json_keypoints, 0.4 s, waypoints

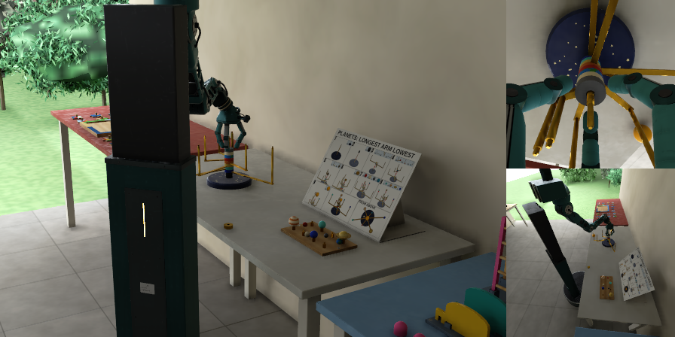R 598 33 152, 0 0 -100, -64 77 0, 44, tips 0 -31 152, 26 15 152, -26 15 152. Base. Camera -1693 -825 769, 91 30 -28, 32 -95 0
{"arm": {"points": [598.0, 33.1, 272.4, 618.3, 8.3, 152.4, 577.1, 57.9, 152.5], "thumb": [0.0, -30.8, 151.5], "index": [26.3, 15.2, 151.7], "middle": [-26.4, 15.3, 151.8]}, "base": [0.0, 0.0, 0.000]}

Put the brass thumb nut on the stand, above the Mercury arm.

{"arm": {"points": [586.9, 18.5, 414.6, 607.0, -8.4, 294.6, 565.5, 44.6, 294.6], "thumb": [0.0, -31.8, 151.8], "index": [27.7, 16.3, 152.0], "middle": [-27.6, 16.0, 152.3]}}
